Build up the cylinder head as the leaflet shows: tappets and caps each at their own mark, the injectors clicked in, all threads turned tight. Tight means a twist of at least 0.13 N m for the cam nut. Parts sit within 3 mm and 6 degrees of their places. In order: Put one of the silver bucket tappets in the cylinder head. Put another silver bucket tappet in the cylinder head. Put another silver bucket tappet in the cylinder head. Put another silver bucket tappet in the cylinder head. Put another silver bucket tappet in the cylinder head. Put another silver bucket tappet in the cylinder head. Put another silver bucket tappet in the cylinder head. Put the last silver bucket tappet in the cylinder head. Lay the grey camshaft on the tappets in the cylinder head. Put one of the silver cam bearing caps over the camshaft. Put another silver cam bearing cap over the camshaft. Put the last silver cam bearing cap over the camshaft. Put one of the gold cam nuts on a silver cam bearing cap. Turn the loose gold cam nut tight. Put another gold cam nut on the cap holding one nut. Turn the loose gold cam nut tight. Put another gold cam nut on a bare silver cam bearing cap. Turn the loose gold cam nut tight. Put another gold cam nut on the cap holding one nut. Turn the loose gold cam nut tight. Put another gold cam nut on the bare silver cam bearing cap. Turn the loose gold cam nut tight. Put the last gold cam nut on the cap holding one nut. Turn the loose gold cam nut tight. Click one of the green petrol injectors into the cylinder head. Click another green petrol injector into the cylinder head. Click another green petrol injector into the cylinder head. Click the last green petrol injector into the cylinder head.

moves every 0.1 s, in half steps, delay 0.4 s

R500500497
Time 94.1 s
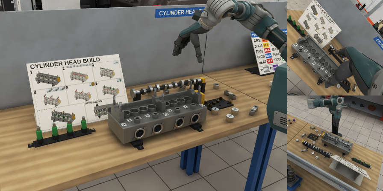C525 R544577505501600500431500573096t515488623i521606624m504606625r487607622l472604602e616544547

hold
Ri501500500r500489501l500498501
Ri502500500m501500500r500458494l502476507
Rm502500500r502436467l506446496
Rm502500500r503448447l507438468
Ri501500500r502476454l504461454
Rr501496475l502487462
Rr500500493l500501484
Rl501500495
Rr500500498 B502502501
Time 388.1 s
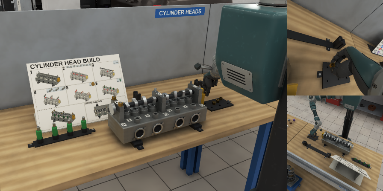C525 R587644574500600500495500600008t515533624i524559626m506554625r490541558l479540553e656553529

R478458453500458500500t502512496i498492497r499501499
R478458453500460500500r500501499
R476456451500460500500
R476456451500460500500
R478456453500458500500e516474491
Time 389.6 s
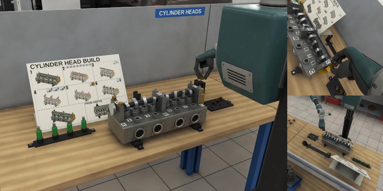C525 R570610541500600500412500548008t515534624i524559626m506553625r490543556l478542551e670537521

hold
Rt503512496i498490497m500497499
hold
R500502497
R500512497
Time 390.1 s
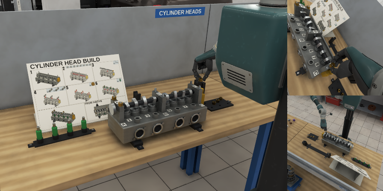C525 R569611537500600500411500545008t515534624i524559626m506553625r490543556l478542551e669537522

R499524499
R499528499
R499526499
R500522497
R499518496
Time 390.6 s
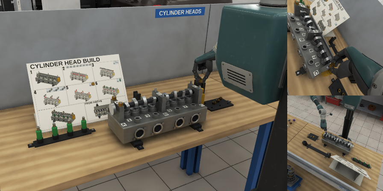C525 R569612537500600500411500545008t515534624i524559626m507553625r490543556l478542551e669538522

R499514496
R499512496e497498503
R500508497
hold
hold
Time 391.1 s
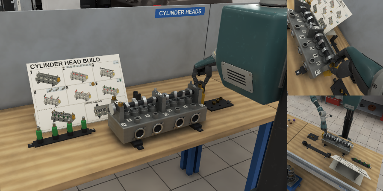C525 R569619537500600500411500545008t515534624i524559626m507553625r490543556l478542551e668540523

R500502497500512500500
R500502497499526499500
R502502496499550499500m499498500
R502504496499574499500
R500504494500598500500
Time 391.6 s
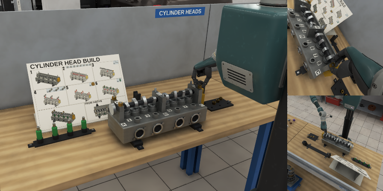C525 R569620537499600500411499545008t515533624i524559626m507553625r490543556l478542551e667540524

R499504496500612500500e419536542
R499502496500618500500
R497502494499620499500
R497504494499622499500e386536533
R497504494499622499500e384506529
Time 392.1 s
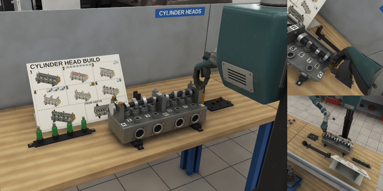C525 R569620537500600500442500582007t515534624i524559626m506553625r490543556l478542551e662545527

R495504494499620499500t506512497m500498499e389474524
R493502496499620499500e400448519
R494502497499620499500e412440511
R494502497499620499500e429436506
R493502498499620499500
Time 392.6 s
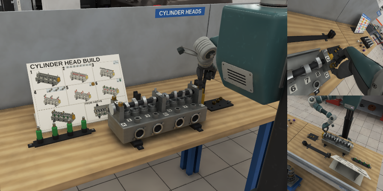C525 R569620536499600500549501587007t513533624i524558626m506553626r490543556l478542551e635552537

R493502501500622500500
R494502503499622501500e496486501
R496502504499620501500
R496500504499620501500
R498500504499622501500t506510497i498488495m500495497
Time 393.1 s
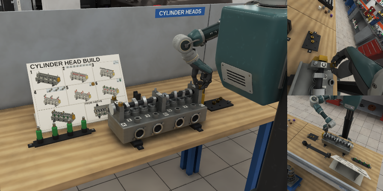C525 R568620535500600500600500503007t514534624i524559626m506554626r490543556l478542551e616540539

R498500504499622501500
R500500506499620501500
R501498504500620500500
R501498504500620500500
R503498503500620503500
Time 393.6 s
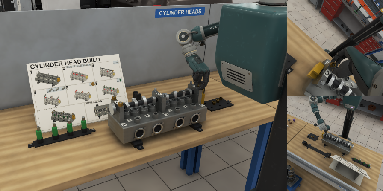C525 R567620536500600500553500415007t514535624i524560626m506554626r490543556l478542551e621541539

R506498503500622503500
R504498502500622503500i497488496m500499499
R504498502499618501500
R504496499499604501500
R503498497499588501500e548476475
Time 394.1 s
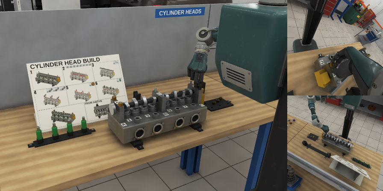C525 R567620537500600500455500411006t516535624i525560626m506552624r490543556l478542551e643543535

R500498497500554503500
R499496496501524501500t503508498m501500501
hold
hold
hold
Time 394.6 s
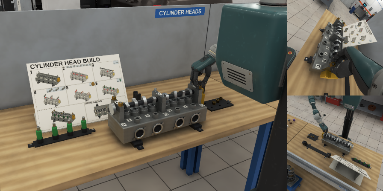C525 R568621537500600500402500479006t516535623i524561626m506552624r490543556l478542551e663540527

R500498497500498500500t501506499i498493498
R500498497500496500500t500501500i500499500
R499498496500496500500t500499500i500501500m500501500
R499498496500494500500t500498500i500501500m500502500
R499500496500484500500t500498500i500502500m500503500
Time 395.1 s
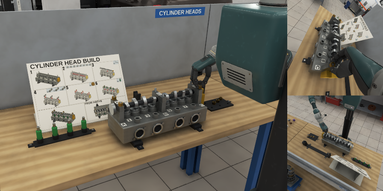C525 R568620537500600500401500484007t516534624i524560626m506552625r490543556l478542551e664539526

R499500496500470500500t500497500i500503500m500504500
R499500496501446499500t500492500i500507499m500513500r500499502l500499502
R499500499501424499500t499492500m500518500r500498506l500498505
R496498498501404499500t499495500m500513500r500499505l500499504
R494498497500390500500i499501500m500505500r500499503
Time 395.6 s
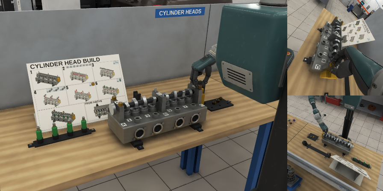C525 R568620538500600500403500475012t516532624i524563626m506555625r490543556l478542551e663539526

R496500496500384500500m500499500r500500502l501499503e405510536
R497500494501382499500r500500502
R499500496503382500500r500500502l501499503
R499500496503382500500r500500502
R499500496503382497500r500500502l500500502e409490514
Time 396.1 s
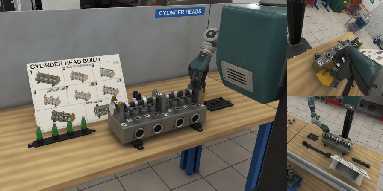C525 R568620537500600500447500415030t515525624i524570626m506571625r490541561l478540555e651543533

R500500494503382497500r500500502
R500500497503382497500
R502500496504382499500r500499501
R502500496504382499500e456474500
R502500496503382500500
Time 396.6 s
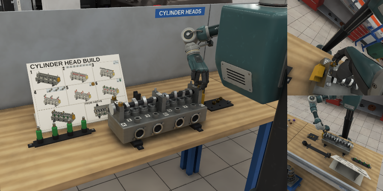C525 R567620537499600500545500411029t515525624i523569626m506569625r490541564l479539559e627543539

R500500497501382499500
R499500496501384499500
R500498497503384500500
R502498496503384500500e524464499
R503498497503384500500
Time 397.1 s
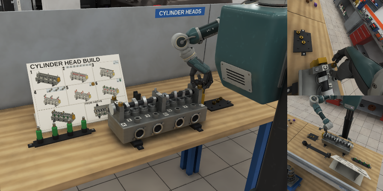C525 R568620537499600500598500482029t515525624i523569626m506569625r490540566l478539560e615538539

R502498496501384499500
R500500497501384499500e579490494
R500498497503382500500e618512489
R501498499501382501500e644532475
R501498499501384501500e661550459
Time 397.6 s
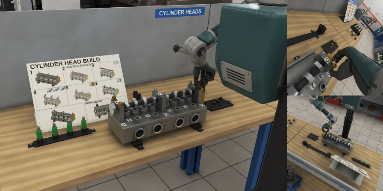C525 R568620537500600500567500574029t515525624i523569626m506569625r490540566l478539560e618531539

R500498503503384500500e646538448
R500498503503386500500
R498496504501398501500e582498456
R497498503501416501500e558500468
R499498501500448503500
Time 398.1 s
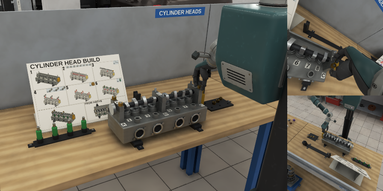C525 R568620536500600499462501592029t515525624i523569626m506569625r490540566l478539560e646534534

R499498501500478503500
hold
hold
hold
R499500493500504500500t500505500i500494500m500496500
